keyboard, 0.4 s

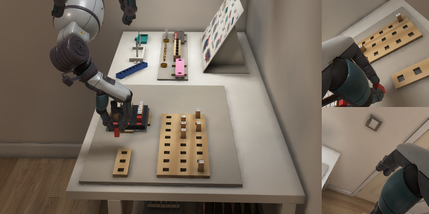R -132 247 900, 0 100 0, 98 0 -21, 119, tips 21 -14 152, 30 130 154, 6 130 155. L -135 682 1230, 1 100 1, -100 1 -6, 1, tips 21 -43 153, 24 -73 155, 9 -55 79. Camera 768, 0 45 89, 100 1 0

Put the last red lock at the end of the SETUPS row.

L> a12 f4 w87 q1 j1 x1
